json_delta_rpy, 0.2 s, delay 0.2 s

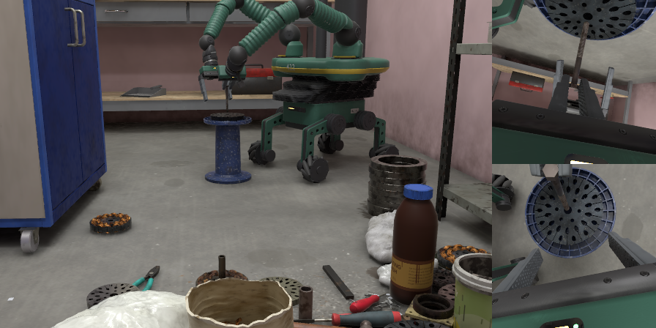R 500 -154 354, 3 41 -91, 100 -8 0, 110. L 508 -60 411, -30 -81 -50, 94 -34 -1, 17. Base. Camera 1619 1762 569, -54 -81 -23, -83 55 0

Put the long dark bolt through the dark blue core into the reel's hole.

{"left": {"position": {"x": 0.0, "y": -0.2, "z": -8.1}, "rotation": {"roll": 0.2, "pitch": -0.2, "yaw": 0.0}, "grip": 0.00}}
